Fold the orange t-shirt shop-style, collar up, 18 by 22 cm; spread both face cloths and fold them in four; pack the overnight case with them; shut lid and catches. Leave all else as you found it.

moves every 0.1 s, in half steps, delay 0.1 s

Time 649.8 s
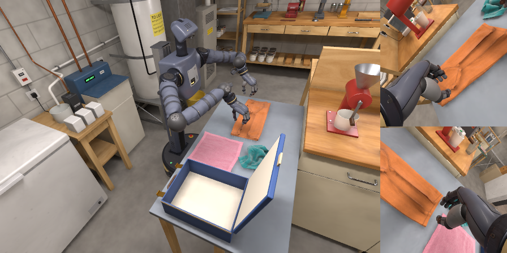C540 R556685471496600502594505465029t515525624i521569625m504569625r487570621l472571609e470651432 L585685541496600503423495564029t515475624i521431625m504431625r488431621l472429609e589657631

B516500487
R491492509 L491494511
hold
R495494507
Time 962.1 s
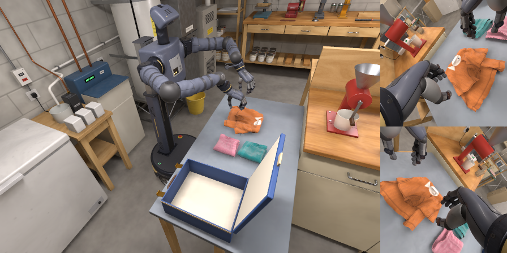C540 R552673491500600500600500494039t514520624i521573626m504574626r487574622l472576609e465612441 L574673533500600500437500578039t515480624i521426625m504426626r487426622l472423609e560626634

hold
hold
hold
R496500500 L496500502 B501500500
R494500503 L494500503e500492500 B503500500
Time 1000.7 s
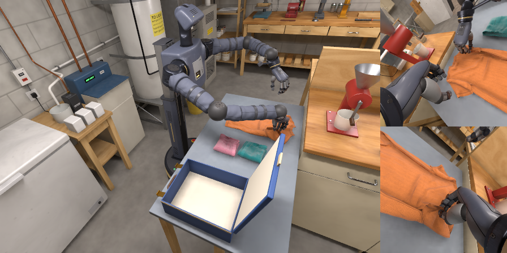C540 R608701467500600500559500581001t516541623i521556625m504557625r487553622l472556609e519640438 L620668519500600500454500589039t515480624i521426625m504426625r487425622l473423609e594623619

R510496517500492500500
R508496517500492500500
R508496517500492500500
R508496515500494500500
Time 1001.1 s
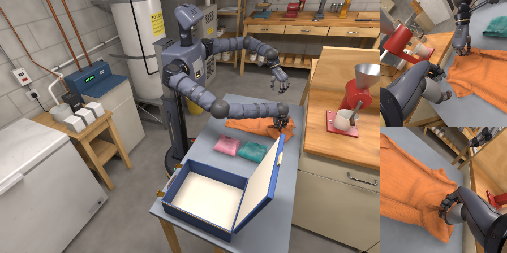C540 R609701471500600500555500584001t516541623i521556625m504557625r487553622l472556609e522640441 L620668519500600500454500589039t515480624i521426625m504426625r487425622l473423609e594623619

R505498509500496500500
hold
hold
hold
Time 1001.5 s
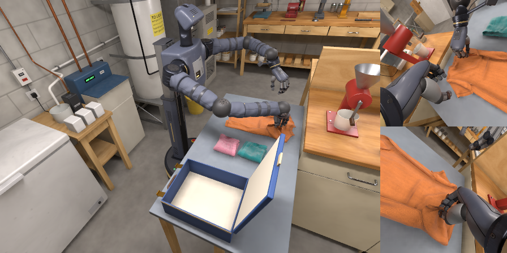C540 R611700473500600500552500586001t516541623i521556625m504557625r487553622l472556609e524640443 L620668519500600500454500589039t515480624i521426625m504426625r487425622l473423609e594623619

R500500502
R503502510500498500500
R504506518498494500500
R506508521498492502500
R506508521498492502500
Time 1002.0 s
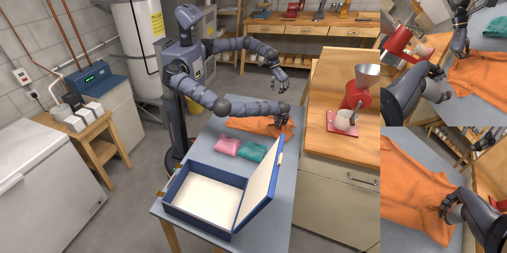C540 R611701475500600499550500587001t516541623i521556625m504557625r487553622l472556609e525641445 L620668519500600500454500589039t515480624i521426625m504426625r487425622l473423609e594623619

R506508521498494500500
R504508522498494500500
R504508520498492500500
R506508517496492500500
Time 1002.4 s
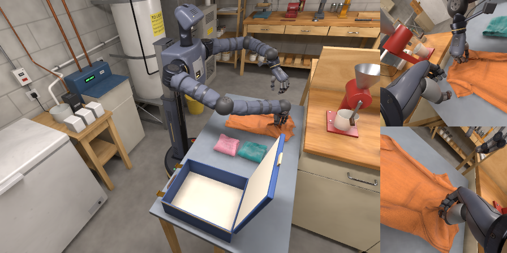C540 R612703480499600498546502589001t516541623i521556625m504557625r487553622l472556609e528641449 L620668519500600500454500589039t515480624i521426625m504426625r487425622l473423609e594623619

R506508517496494502500
R504510514496496502500
R503510512498496500500
R501512512498496500500
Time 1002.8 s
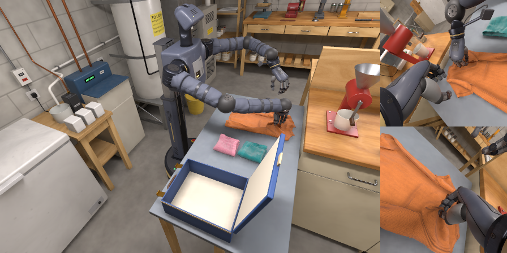C540 R614705483498600496541505591001t516541623i521556625m504557625r487553622l472556609e531642454 L620668519500600500454500589039t515480624i521426625m504426625r487425622l473423609e594623619

R501512512496496502500
R503512512496494502500
R503512510496494500500
R501512510
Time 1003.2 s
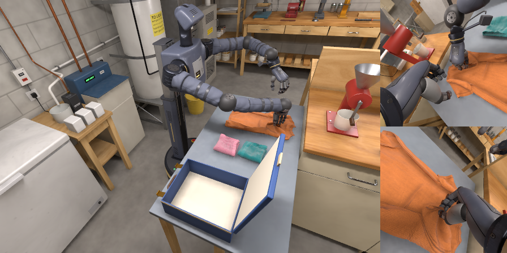C540 R614707485497600493538507592001t516541623i521556624m504557625r487553622l472556609e533642458 L620668519500600500454500589039t515480624i521426625m504426625r487425622l473423609e594623619

R501508506498498500500
hold
hold
hold
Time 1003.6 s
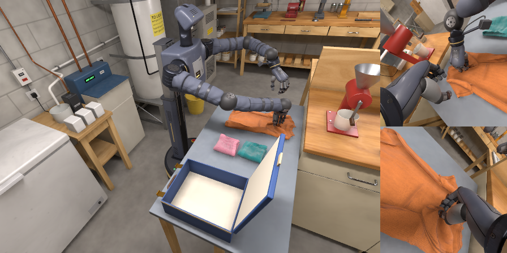C540 R614709487497600492536509593001t516541623i521556624m504557625r487553622l472556609e534643460 L620668519500600500454500589039t515480624i521426625m504426625r487425622l473423609e594623619

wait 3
Rt501513496i499492498m500498499
Rt502524489i499486495m500494497
Rt502522489l500499500
R500498502t502519491i500487495m500496498r500499500
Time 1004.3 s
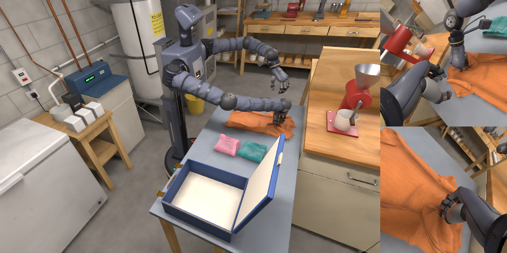C540 R614709487497600492536509593000t516542623i521557625m504555624r487553622l472556609e534643460 L620668519500600500454500589039t515480624i521426625m504426625r487425622l473423609e594623619

R500498504t501513494i500490496m500498499r500501500l500501500
R502498504498500500500t500500499i500498499m500503501r500506500l500506500e504490504
R502500504t499490502i499504500m500507502r500508500l501507500
R502498504t499489502i499505500r500508500l500506500
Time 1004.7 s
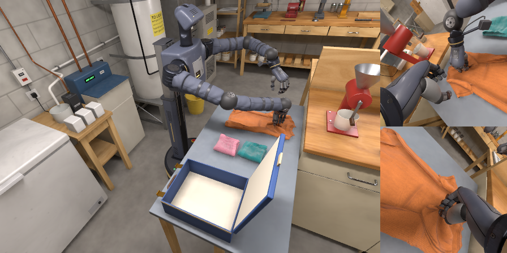C540 R615709487497600491536510593000t516542622i521557625m504556624r487556622l472558609e534642460 L620668519500600500454500589039t515480624i521426625m504426625r487425622l473423609e594623619

Rt499486503i500509501m500507501r500507500l500507500
R500498502t500493501i500505500m500503500
R500498504498500500500t500494500i500505500m500505500r500506500l500506500
R502498504500500500500t500499500i500502500m500503500r500503500
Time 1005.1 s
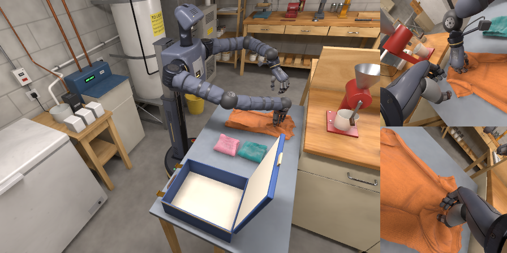C540 R615709488497600491536510593020t515529625i521564625m504564625r487564622l472566609e535641461 L620668519500600500454500589039t515480624i521426625m504426625r487425622l473423609e594623619

R502498504508500497500t500498500i500502500m500503500r500503500l500503500
R500498502517500494500i500501500
R498498500521500492500i500501500
R498500500523500491500t500499500i500501500m500501500r500501500l500501500
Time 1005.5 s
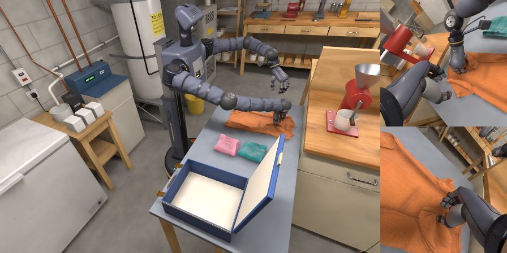C540 R615708489500600499536501593025t515527625i521567625m504567625r487568622l472569609e534643460 L620668519500600500454500589039t515480624i521426625m504426625r487425622l473423609e594623619

R500500502523500491500
R500500502521500492500
R500500502521500492500
R500500502521500492500
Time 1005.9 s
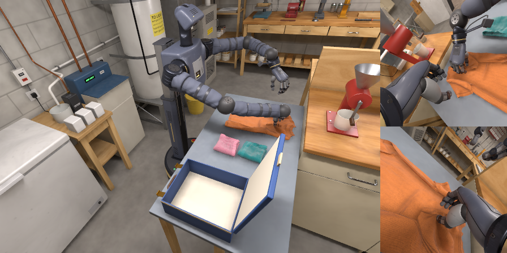C540 R616708490506599515536484592026t515526625i521567625m504568625r487568622l472570609e531647458 L620668519500600500454500589039t515480624i521426625m504426625r487425622l473423609e594623619

R503500506513500494500
R503500510
R504500514502500500500
R505500511
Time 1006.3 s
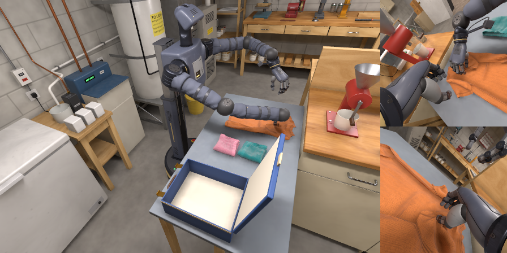C540 R616708492509597523535475590026t515526625i521567625m504568625r487568622l472570609e531650459 L620668519500600500454500589039t515480624i521426625m504426625r487425622l473423609e594623619

R505500511
R505498511502500500500
R504498514
R503500512
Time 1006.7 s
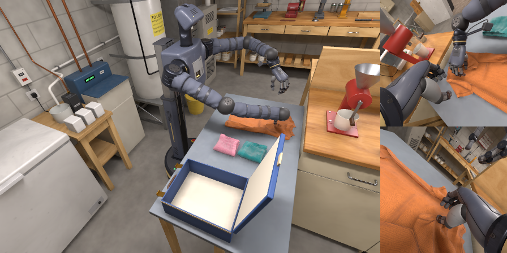C540 R618708494509597524535474590026t515526625i521567625m504568625r487568622l472570609e532650461 L620668519500600500454500589039t515480624i521426625m504426625r487425622l473423609e594623619

R503500512
R505498511502500498500
R505494511
R503492510t500499500i500501500m500501500r500501500l500501500
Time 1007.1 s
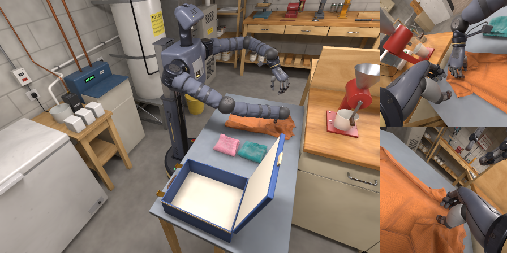C540 R618708497510596525535473590026t515526625i521567625m504568625r487568622l472570609e532650463 L620668519500600500454500589039t515480624i521426625m504426625r487425622l473423609e594623619

R503482510496500502500
R503474508491500505500t500498500i500502500m500502500r500502500l500502500
R503468508488500503500
R501468506488500503500e506472485
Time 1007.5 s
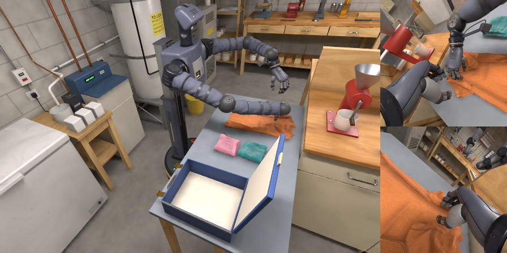C540 R619704499508597521535478591029t515525625i521569625m504569625r487570622l472571609e533648462 L620668519500600500454500589039t515480624i521426625m504426625r487425622l473423609e594623619

R500478504
hold
hold
hold
R500484502494500503500t500498500i500501500m500501500r500501500l500501500
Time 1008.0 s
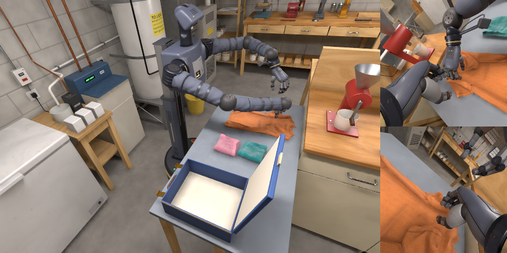C540 R619700499507598517536482592030t515524625i521569625m504570625r487570622l472572609e534644460 L620668519500600500454500589039t515480624i521426625m504426625r487425622l473423609e594623619

R501468506491500505500t500497500i500502500m500502500r500502500l500503500
R499464508489500505500i500502500
R493470511489500505500
R485478512490500503500
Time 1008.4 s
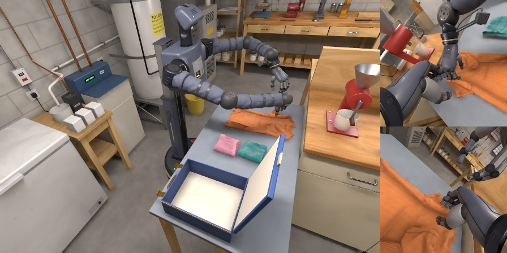C540 R619695500504599511536488592034t514522625i521571625m504571626r487572622l472574609e535640460 L620668519500600500454500589039t515480624i521426625m504426625r487425622l473423609e594623619

R478486515494502501500
R472492517496502500500
R468496518498502502500
R466498520498502502500e485492472
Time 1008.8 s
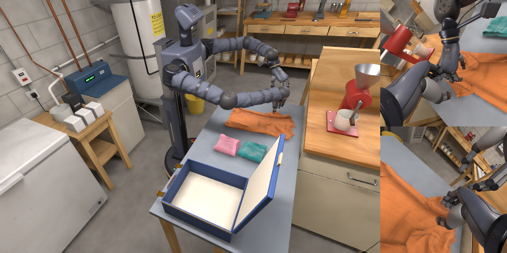C540 R615692503503600506537494593035t514522625i521572625m504572626r487572622l472575609e532638455 L620668519500600500454500589039t515480624i521426625m504426625r487425622l473423609e594623619

R466498520496502502500
R466496520496502502500
R466496520496502502500i500501500m500501500
R466496520496502500500
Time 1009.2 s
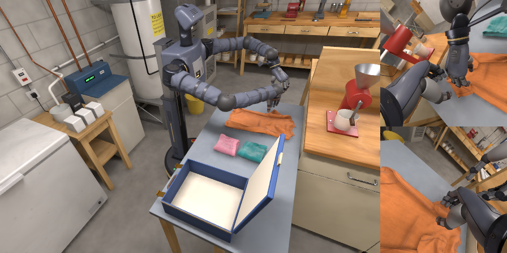C540 R608691507501600503539496592035t514522625i521572625m504572626r487572622l472575609e529636449 L620668519500600500454500589039t515480624i521426625m504426625r487425622l473423609e594623619

R468498520496502502500 L500502500
R468498520498502502500 L502512502500504500500
R466498520496504502500 L504522504500506500500
R466498520 L505526506498506500500
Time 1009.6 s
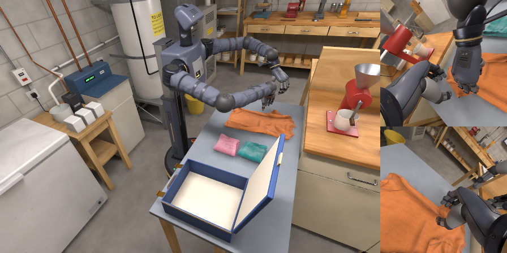C540 R600691512500600500541500591036t514521625i521573625m504573626r487572622l472575609e527635445 L620669519500600500455500589039t515480624i521426625m504426625r487425622l473423609e594624620

R466496522496502502500e495482489 L505528506498506500500
R466498520496502502500 L505528506498508498500
R469500524496502500500 L505528506500508498500r500501500l500501500
R469504526 L504526504500508500500
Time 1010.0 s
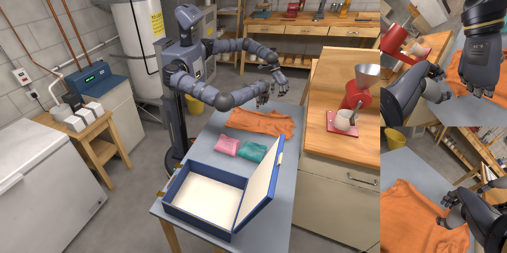C540 R593690516499600498542502591036t514521625i521573625m504573626r487572622l472575609e526632443 L621675520501600499459501591039t515480624i521426625m504426625r487425622l473423609e593627621

R469506530 L504526504498508500500
R469508532498502502500 L504528504498506500500
R468510534 L505528506498506500500t500499500i500501500
R470510536e507494507 L505526506498508500500m500501500
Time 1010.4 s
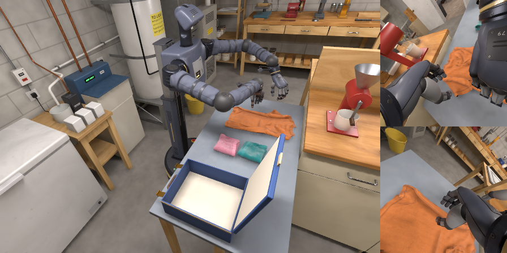C540 R586692523498600496543504590036t514521625i521573625m504573626r487572622l472575609e526631443 L623681521500600498465502594039t515480624i521426625m504426625r487426622l473424609e593630622

R470512536 L505526506500508498500
R470510534498502500500 L504526504500508498500
R468510534 L502528504500508500500t500499500i500501500
R470508534 L504526504498506500500i500501500
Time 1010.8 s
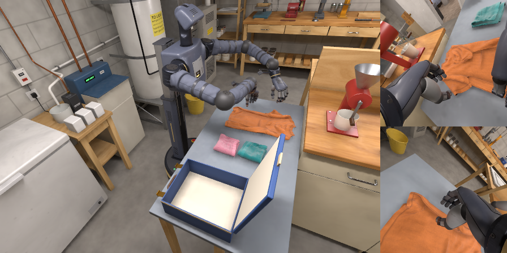C540 R580694529498600495544505590036t514521625i521573625m504573626r487572622l472575609e527631445 L623686522501600497470503595038t515480624i521427625m504427625r487426622l473424609e592632622

R470510536500502502500 L504526504498506500500i500500499
R470512536 L505528506498508498500i500499500
R470512534 L504528504498508498500i500499500r500501500l500501500
R470510534498500500500 L504528504500506500500
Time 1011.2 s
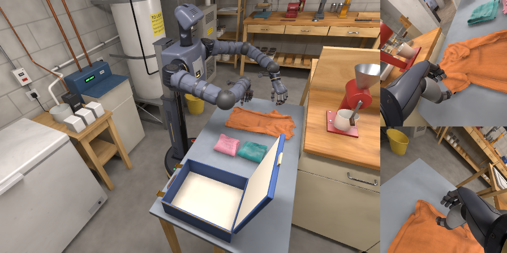C540 R573696537497600495545506589036t514521625i521573625m504573626r487572622l472575609e529632447 L624692523501600496475504597037t515479624i521428625m504427625r487426622l473424609e592635622

R471508531498502500500 L504524504500506500500i500501500e500504498
R482506520 L502514504
hold
L500500500
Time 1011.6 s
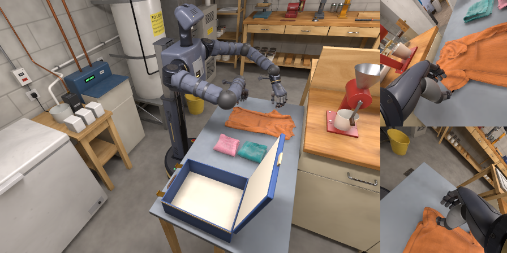C540 R568698543497600494546507589036t514521625i521573625m504573626r487572622l472575609e531634450 L625697523501600496479504598037t515479624i521428625m504427625r487427622l473425609e591637621

hold
L500502500
R500510500502500500500e500500500 L500512500
R500522500 L500524500t500499500
R500528498504500498500 L500530500500502500500m500501500
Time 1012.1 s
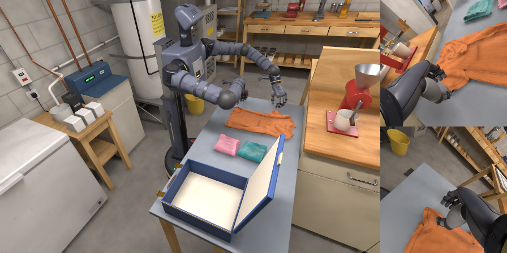C540 R568699543497600494546506589036t514521625i521573625m504573626r487572622l472575609e531634450 L625698523501600496479504598037t515479624i521428625m504427625r487427622l473425609e591637621

R500528498i500499500m500499500 L498530500
R500528498504500498500 L498528500
R498526500504500498500 L498528500
R500522500504500498500 L500524500
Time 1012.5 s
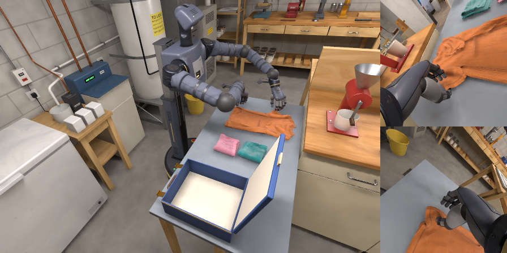C540 R568705543498600497546504589036t514521625i521572625m504572626r487572622l472575609e529638450 L625705523501600496480504598035t515478624i521428625m504428625r487427622l473425609e591640620

R500518502 L500518500
R500518500 L500516500
R500516500 L500516500
R500516500 L500516500
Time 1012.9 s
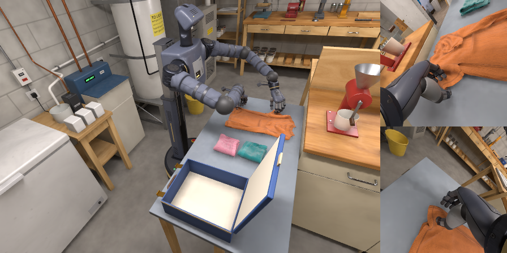C540 R568709543499600498546502589035t514521625i521572625m504572626r487572622l472575609e528642450 L625709523501600496480504598035t515478624i521428625m504428625r487427622l473425609e590642620

R498516500t501502500m500499500r500497500l500497500 L500516500r500502500l500502500
Ri500499500r500499500l500498500 Lt500495499i500502500m500501500r500506500l500506500
R500504498t501501500i500501500r500497500l500497500 L500504498t500498500i500503500m500503500r500502500l500502500
R500504496t501506499i500498499m500498499r500495500l500495500 Lt500497500i500501500m500501500r500504500l500504500
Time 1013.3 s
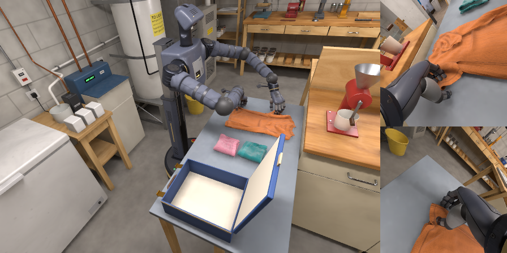C540 R568712543499600498546502589034t514522625i521571625m504571626r487571622l472573609e528643450 L625712523501600496480505598035t515478624i521428625m504428625r487429622l472427609e590643619

Rt501508498i500497499 L502504498498500500500t500494499i500502499m500502499r500503500l500503500
R500504496t501502500i500499500m500499500 L502504496t500492498i500503499m500502499
Rt501504499i500499500m500499500 Lt500494499i500502500m500501500l500502500
R498502496498500500500t500500501i500498501m500498501r500502500l500501500 L500504496t500495499i500502500m500501500
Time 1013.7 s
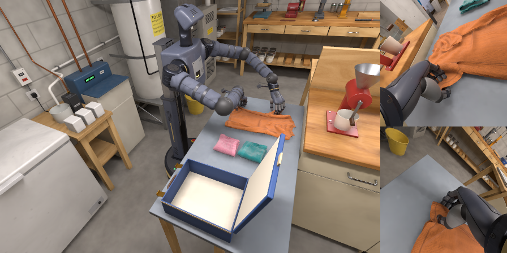C540 R568712542499600498546502589027t515527623i521569625m504569625r487566622l472568609e528643450 L625712523501600495480505598027t515473623i521431624m504431624r487434622l472432609e590644619

Rt500501500i500500501m500499500r500499500l500499500 L500502498i500502500m500501500r500501500l500501500
R498502496t500505500i500497500m500498500 L500502498t500496500i500502500r500502500l500501500
Rt501507499i500496499m500497499r500497500l500497500 L500502496498500500500i500502500m500501500l500502500
R497504494 Lt500498500i500502500m500502500
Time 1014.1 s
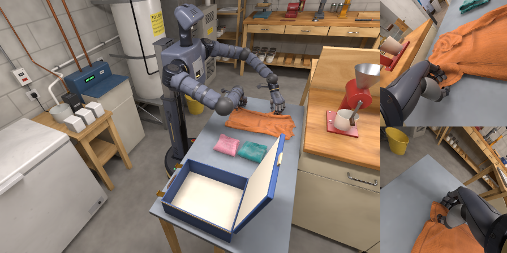C540 R567712542499600498546502589025t515529624i521569626m504568625r487566622l472568610e528643450 L626712522501600495480505598021t515469623i521433625m504432624r487435622l472433609e590644618

Rt500505499i500496499m500497499r500497500l500497500 L500502498t500497500i500502500r500502500l500502500
R500502496m500498500 L502502496i500502500m500502500l500502500
R500502496 L502502496498500498500m500502500r500502500
R500502496i500498500r500499500l501499500 Lt500497499i500502500m500502500r500502500l500502500
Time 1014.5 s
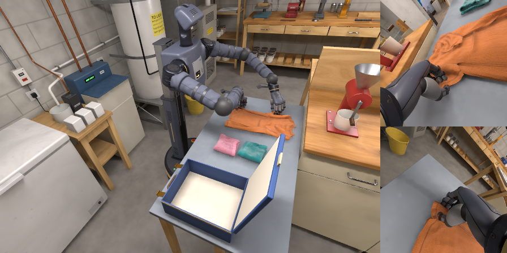C540 R567712541499600498546503589015t515535623i521564624m504564624r487562622l472565610e527643449 L626712522501600494480506598016t515466623i521436625m504434624r487437622l472435609e590644618

R500502496498500502500t500502500m500499500r500499500l501498500 L502502498i500502500m500502500r500502500l500502500
R500502496 L502502498498500500500t500497499r500502500
R500502496t500502500m500498500r500498500 L502502498i500502500l500502500
R498502496i500498500l500499500 L502502498498500500500m500501500r500501500
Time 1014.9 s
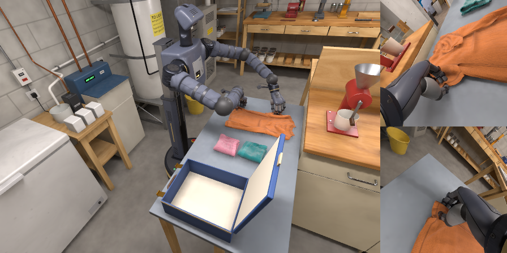C540 R567712541498600497546504589012t516537623i521563624m504563625r487561622l473563609e527643449 L626712521502600493480508598011t516464622i521438624m504437624r487439622l472437609e590645618

R498502496t500502500m500498500r500498500l500499500
R500502496498500500500i500498500l500498500 L500500498498500500500t500499500r500501500
R500502496i500498500m500498500r500498500 L500500498
Rt500501500i500498500l500498500 L502502498498500498500m500501500r500501500
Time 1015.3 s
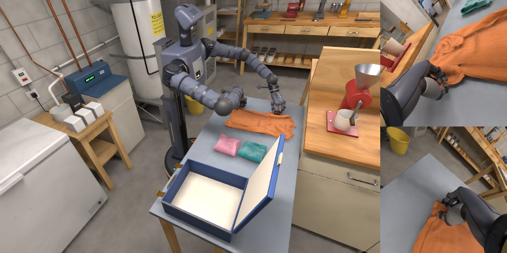C540 R566712540498600497546504589008t516539622i521562624m504562625r487559622l473561609e527643449 L626712521502600491480509598009t516463622i521440624m504438624r487440622l472439609e590645618

Rt500502500i500497500m500498500r500498500 Lt500499500i500501500l501501500
L500500498r500501500
R500502498m500498500l500499500 Lt500499500
Rt500503499i500497499r500498500l500498500 Lt500498500m500501501r500501500l500501500
Rm500498499 Li500501500
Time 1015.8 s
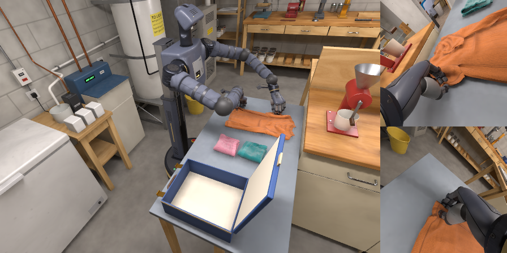C540 R566712540498600496546504589005t516540623i521560625m504560625r487557622l473559609e527642449 L626712520502599490480510597007t516462622i521441624m504439624r487442622l473440609e590645618

Lr500501500
Lt500498500i500502500m500501500r500501500l500501500
Rm500499500 Lm500502500r500502500l500502500
hold
Lt500498500i500502500r500502500l500502500
Lm500502499
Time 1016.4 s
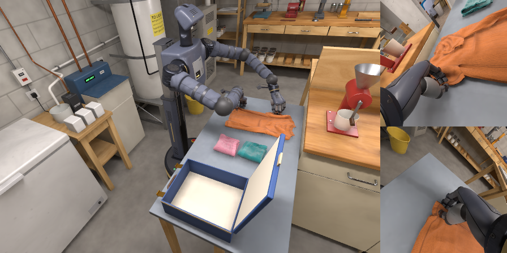C540 R566712540498600496546504589003t516541622i521559624m504559625r487555622l473557609e527642449 L626712520502599490480510597003t516460623i521442625m504441625r487445622l472443609e590645618

Lt500497499i500503499l500501500
Lm500502500r500501500l500502500
Lr500501500
Ll500501500
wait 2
R500498500 L500496500
R500494500 L500490498
R500490498 L502484496502502502500
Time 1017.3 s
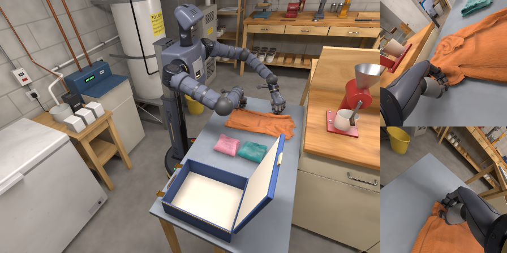C540 R566712540498600496546504589003t516541622i521559624m504558625r487555622l473557609e527642449 L626712520502600490480510598001t516459622i521443624m504443625r487446622l472445609e590645618

R500490498 L501480494506506501500
R498490498 L503478492506508501500
R498490498 L503480490506508501500e510482483
R498490498502500500500 L503480490506508501500
